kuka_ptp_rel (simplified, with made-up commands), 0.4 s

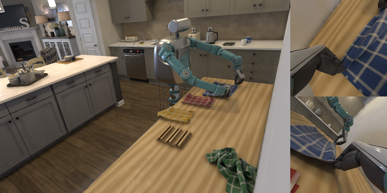R joints 56 21 -40 35 112 -75 -96, 569 -152 890, 6 48 -87, 14 86 49, 0, tips 14 37 126, 17 49 125, 5 47 126. L joints 75 20 -82 57 72 -61 19, 590 125 888, -31 2 -95, -89 35 30, 0, tips 15 -38 125, 20 -49 125, 5 -47 125. Torso joints 356. Base. Camera 883 -1659 1616, -56 71 -43, 81 57 -11

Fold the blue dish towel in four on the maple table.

R: PTP_REL {A1 0.64, A2 -0.63, A3 -0.18, A4 -1.73, A5 -0.25, A6 -0.30, A7 -0.58}
L: PTP_REL {A1 -0.16, A2 -0.56, A3 0.12, A4 -1.28, A5 0.27, A6 0.21, A7 -0.84}
L: GRIP(0.4)
